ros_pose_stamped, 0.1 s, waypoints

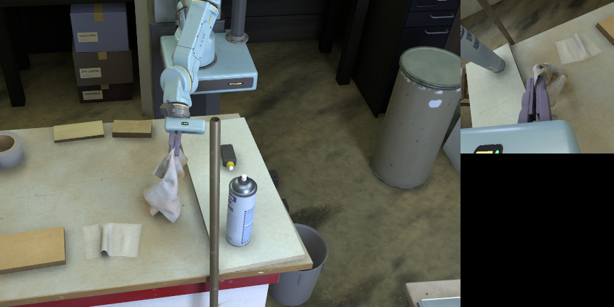R 735 -159 1041, 81 -18 -56, -22 -98 1, 2. Base. Camera 1818 -280 2034, -72 18 -67, 19 98 6
pose: {position: {x: 0.7352, y: -0.1585, z: 1.0413}, orientation: {x: 0.879, y: -0.096, z: 0.464, w: 0.054}}
gripper: {position: 0.0022}
base: {forward: 0.0000, left: 0.0000, turn_left: 0.000}

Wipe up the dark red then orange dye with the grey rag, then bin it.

pose: {position: {x: 0.7317, y: -0.1355, z: 1.0597}, orientation: {x: 0.880, y: -0.079, z: 0.467, w: 0.045}}
gripper: {position: 0.0000}
